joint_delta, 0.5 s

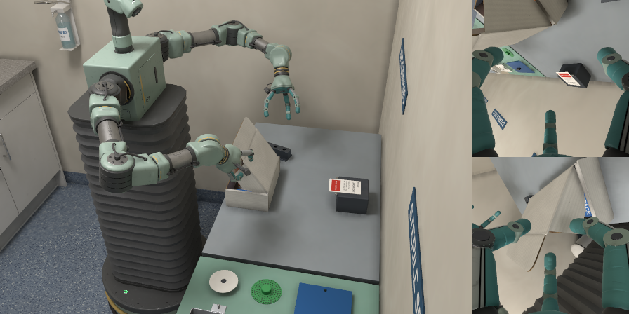R joints 81 63 -92 116 -89 46 2, 478 -164 229, 23 69 -68, -81 -25 -53, 56, tips 0 -36 147, 31 18 147, -31 18 147. L joints 83 54 -89 91 -81 62 95, 564 194 232, 19 -65 -73, 14 76 -64, 125, tips 0 71 147, 61 -35 147, -61 -35 147. Torso joints 437. Base. Camera 825 -1433 1191, -23 78 -58, 97 25 -4

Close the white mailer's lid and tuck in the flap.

R498501499502498497501501t500500500i500499500m499500500 L440408526321567520405503t500501500i501499500m499500500 T501 B500500500
